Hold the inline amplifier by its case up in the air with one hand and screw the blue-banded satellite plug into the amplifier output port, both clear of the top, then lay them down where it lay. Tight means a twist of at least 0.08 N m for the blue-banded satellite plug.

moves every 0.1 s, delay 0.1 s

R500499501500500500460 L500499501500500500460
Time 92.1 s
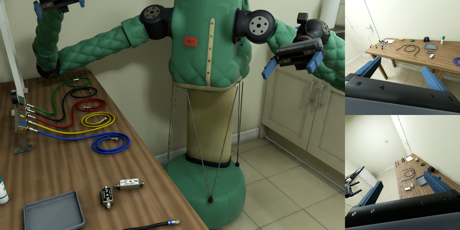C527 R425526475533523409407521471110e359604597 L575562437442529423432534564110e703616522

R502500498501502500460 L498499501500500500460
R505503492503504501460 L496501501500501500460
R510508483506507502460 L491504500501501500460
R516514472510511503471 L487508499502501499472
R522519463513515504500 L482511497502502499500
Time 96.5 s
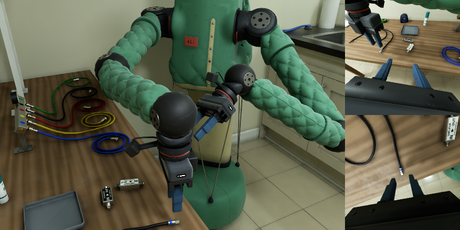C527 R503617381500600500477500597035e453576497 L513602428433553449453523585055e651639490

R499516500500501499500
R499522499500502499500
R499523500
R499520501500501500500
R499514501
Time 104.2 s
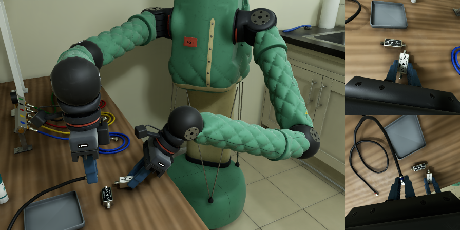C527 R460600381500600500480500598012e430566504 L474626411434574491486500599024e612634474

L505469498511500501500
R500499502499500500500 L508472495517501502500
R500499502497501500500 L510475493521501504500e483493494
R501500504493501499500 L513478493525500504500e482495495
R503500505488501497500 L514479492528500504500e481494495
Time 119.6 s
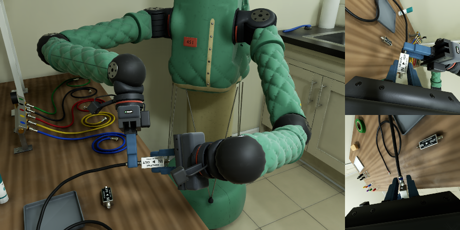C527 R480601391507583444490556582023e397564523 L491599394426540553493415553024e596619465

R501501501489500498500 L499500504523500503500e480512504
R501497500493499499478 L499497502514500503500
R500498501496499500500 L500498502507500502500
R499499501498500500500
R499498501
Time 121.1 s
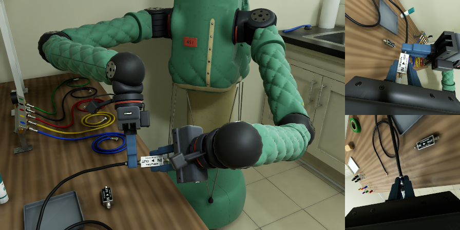C527 R480601392507588453489548587011e402561520 L491599394426552543491429570024e602618465

R500497503516500503500 L500498502466501495500
R499498503516500503500 L500499502467501495500
R500498503517500503500 L500498502467500495500
R499498502516501503500 L500499502467501495500
R499498502516501503500 L500499502467501495500
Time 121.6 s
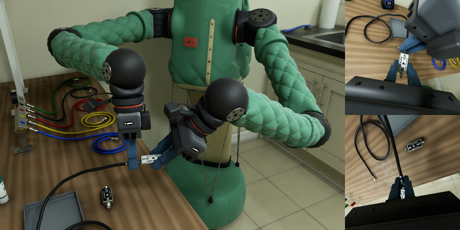C527 R480601392504598479487522597011e414557512 L491599394431572508487477597024e614617465

R499498502516500503500 L499499502467501495500e515506506
R499498502515500503500 L499499502468501494500
R499498502514501502500 L499500502470501495500
R499498502512501502512 L499501502474501496500
R500498502508501502500 L499501502484501497500
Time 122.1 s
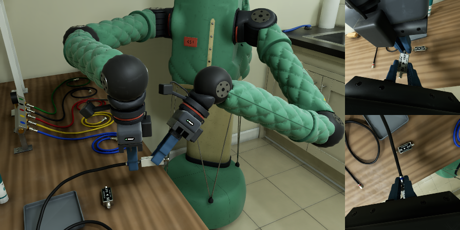C527 R480601393499599512487488598011e430554504 L491599394438567459487544589024e625618468

hold
hold
R498499502499500500500
R499499501495500499500 L500496501509500502500
R500498500489500498500 L500495502521500504500
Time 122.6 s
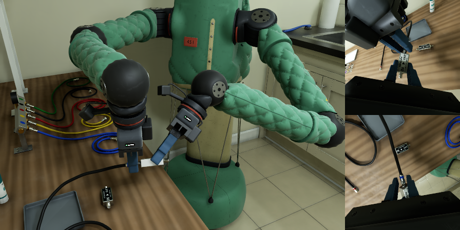C527 R480601393498598519488481597023e435554502 L491599394439562450490556582024e628619469

R499498500482500498500 L499495502536500505500e472495491
R498497500476500497500 L498495502548500507500e462494489
R498497500473500496500 L499496501554500508500e457495490
R500498500472500495500 L500497500555500508500e455496492
R501499499472500495500 L500499500556500508500
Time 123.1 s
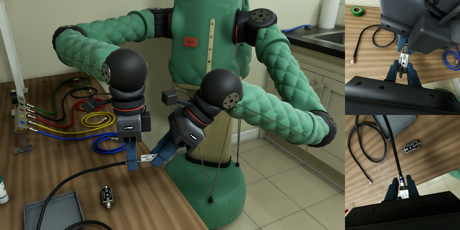C527 R480600392501599485488515598023e416555511 L491598394433574499487490599024e615616465

R500499499473500496500 L500499500555500508500
R500498500474500496500 L500500502553500508500
R500498500475500496500 L499501503550500508500e459512504
R500498500479499497500e482519515 L498500504541500507500
R500498500482499497500 L498500505534501505500
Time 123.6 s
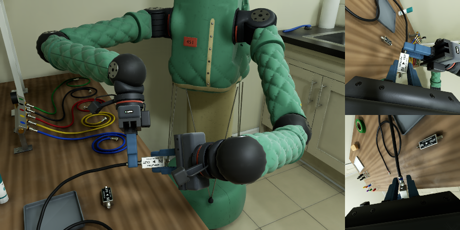C527 R480601391507583444490556582023e397563523 L492599394425539554493415552024e596619465

R500498501488500498500 L500498504523501504500
R501499501493500499478 L500499502514500502500
R500497500496500499500 L500498502507500501500
R500499501
L500499502
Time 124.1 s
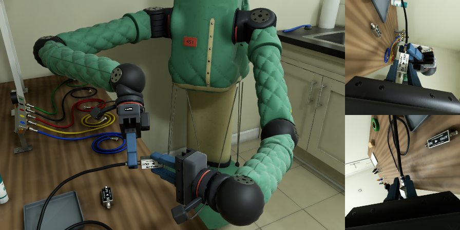C527 R480600391509566426492575566011e392568528 L491599395424505565499400507024e590625469

R500498501
R500498501503500501500 L500499501493500499500
R500498502508500501500 L500499501484500498500
R501497502513500502500 L501498500475500496500
R501498503515500502500 L501497500469500495500
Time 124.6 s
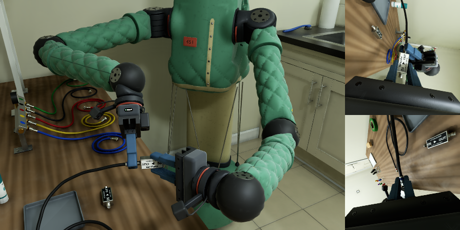C527 R480601391509570429491571570011e393566527 L491599394424513564498401517024e592624468

R501498503516500502500e521487482 L501498500466500495500
R500498503517500503500 L500498501466500495500
R500498502517500503500 L500498501466500495500
R501498502516500503500 L500498501467501495500e512492498
R500498503516500503500 L500499501467501495500
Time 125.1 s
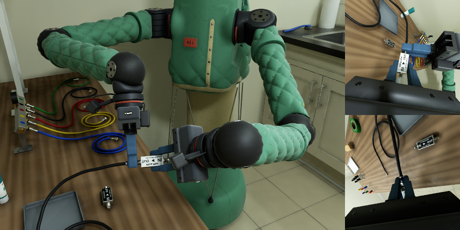C527 R480601392506588453489548587011e402559520 L491599394426552543490429570024e602618464

R500498503516500502500 L499498502468501495500
R500499503516500503500 L499499502468501495500
R500498502516500503500 L499498502467501495500
R500498502516500503500 L499499502467501495500
R500498503516500503500 L499499502467501495500e514505505
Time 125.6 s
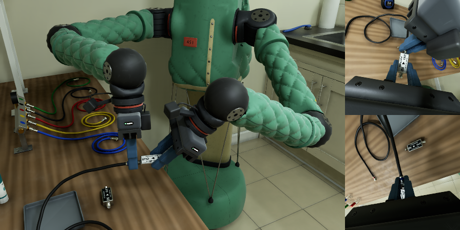C527 R480601392503598482487518598011e414554512 L491599394432573503487484598024e614616465

R500498503516501503500 L499499502468501495500
R500498502516501503500 L499499502468501495500
R500498502514500502500 L499500501471501495500
R500498503512500502500 L499500502474501496500
R499498503508501501500 L498500502484502498500
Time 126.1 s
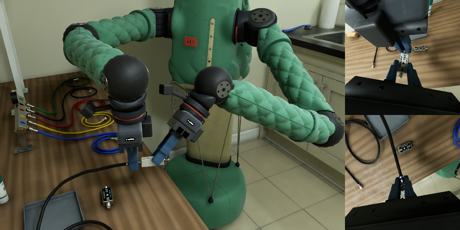C527 R480601393499599512487488598011e430552504 L491599394438567459488543589024e625618468

R499497502 L498500502494501499500
R499497501
hold
hold
hold
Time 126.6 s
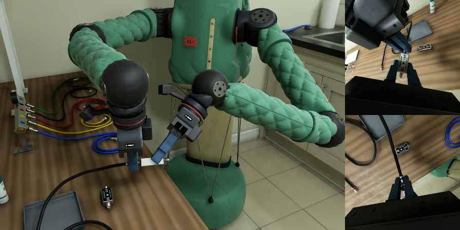C527 R480601393498598519488481597011e435552502 L491599394439561449489557582024e628619469

hold
R500497501500500500512
L499500502
hold
hold
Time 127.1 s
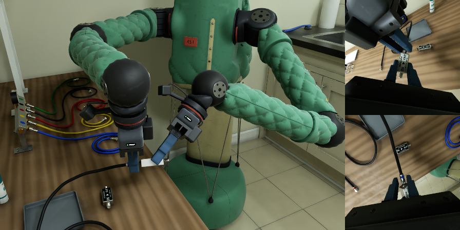C527 R480601393498598519487481597023e436552502 L491599394439562450490556582024e628619469

R499499502499500500500 L499497501502500501500
R499499501493500499500 L499496502512500502500
R499498500487500498500 L499495503525500504500
R498498500480500497500 L499494502540500506500e469494490
R499498500475500496500 L499495501551500507500e459495489
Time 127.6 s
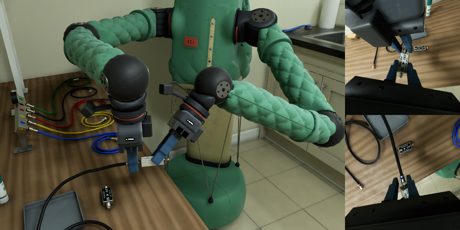C527 R480601393499600506487493599023e429552504 L491599394437570467488534593024e625618468

R499498500472500496500 L499496500556500508500e454496490
R500497500472500496500 L500497500556500508500
R500497500472500495500 L501500500556500508500
R500497500472500495500 L500500500556500508500
R500498500474500496500 L498500502552500508500
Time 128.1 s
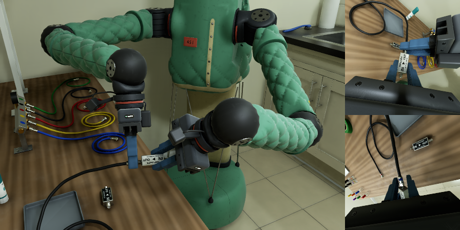C527 R480600392505590457489543590023e406556517 L492598393428557538490436576024e606616464

R500499500476500496500 L499500503547500507500e462512506
R500498500480500497500 L500500504540500506500
R500498500485500497500 L499500505530500505500
R500498500490499498500 L499499504520500504500
R500499501494499499478 L500499502512500502500
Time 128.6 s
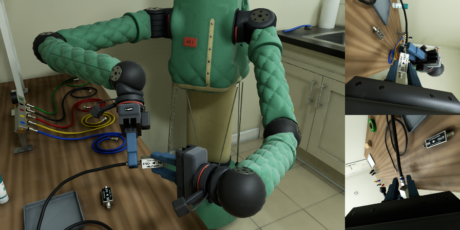C527 R480600391509569428492572569023e393564527 L491599395424511564498401514024e592623467

R500499501497500500500 L500497501505501501500
hold
L499498502500500500500
L499498502498500500500
R501498501504500500500 L500498501490500499500
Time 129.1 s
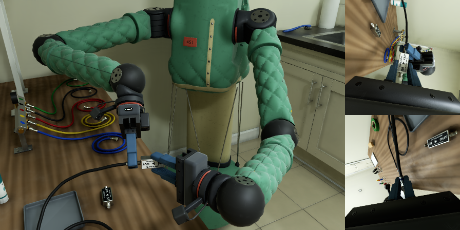C527 R480600391509566426492575566011e392566528 L491599395424505565499400507024e590625468

R501498502510500501500 L500498501481500497500
R501498502514500502500 L500497501473500496500
R501498503516500502500 L500498500468500496500
R501498502516500503500e523488482 L500498500467500495500e502488494
R501498502517500503500 L500498501466500495500e512489495
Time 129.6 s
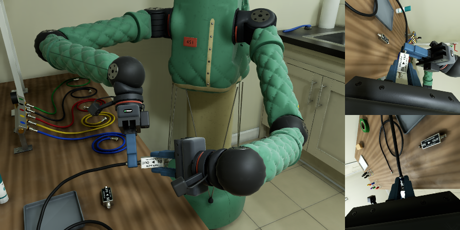C527 R480601391508580441491559580011e396561524 L491599394425535556494412547024e596620466

R501499503517500503500 L500498502466501495500
R501499503517500502500 L500498501466501495500
R501498503517500502500 L499498501466501495500
R501498503517500503500 L500498502467501495500
R501498503516500503500 L500498502468501496500e515501502
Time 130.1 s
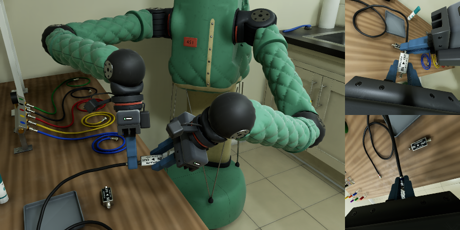C527 R480601392505595469489531594011e407555517 L491599394430568522488458590024e608616464

R500498503516500503500 L499498502467501496500
R500498502516500502500 L499498502467501495500
R500498502516500502500 L499498502468501495500
R500498503516500503500 L499500502468501495500
R500498503516500503500 L499500502468501496500
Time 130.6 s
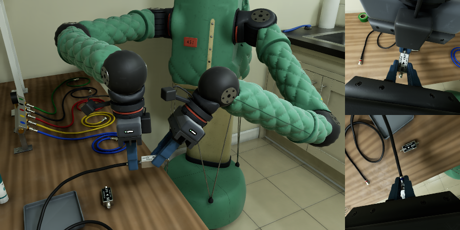C527 R480601393501600499487501599011e421552508 L492599394436573477487519597024e620616466

R501498503514501502500 L499500502471501496500e511511508
R501498503512501502512 L499500502476501496500
L498500502486501498500
R500497502502500500500
hold
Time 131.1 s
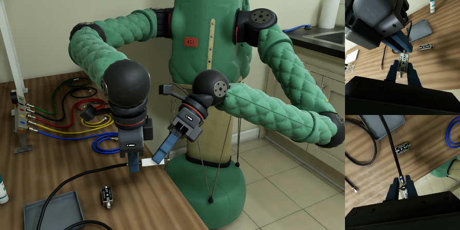C527 R480601393497598519487481597023e435552502 L492599394439561450489557582024e628620469

R499499502499501500500 L499498501503500500500
R500499501494501499500 L500497502513500502500
R500498500487500498500 L500495502526500504500
R498497500480500497500 L499494502540500506500
R498497500475500496500 L498495501550500507500e460493489
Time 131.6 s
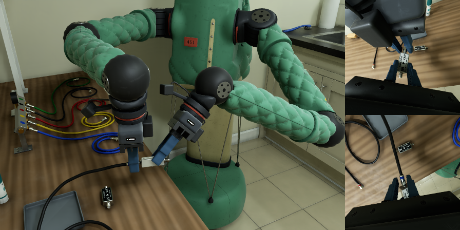C527 R481601393499600506488494599023e429551504 L491599394437570467488533594024e625618468

R498498500472500496500 L499496500555500508500e454496490
R499499499472500496500 L500498500557500508500e452498492
R500499499472500496500 L501500500556500508500
R501498499472500496500 L500500500556500508500
R500498500474500496500 L499500502552500508500
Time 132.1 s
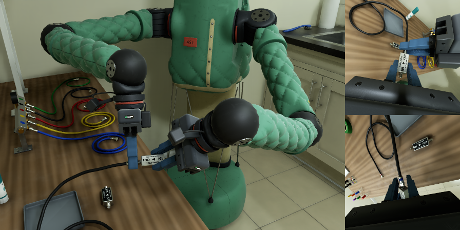C527 R480601392505591458489542590023e406554517 L492598393428558538490437577024e606616464

R500498500476499496500 L499500504548500508500
R500499501480499497500 L499500504539500506500
R500498501484500497500 L499500504531500505500e474513507
R500498501490500498500 L499498503520500503500
R500498501494500499478 L500499503512500502500
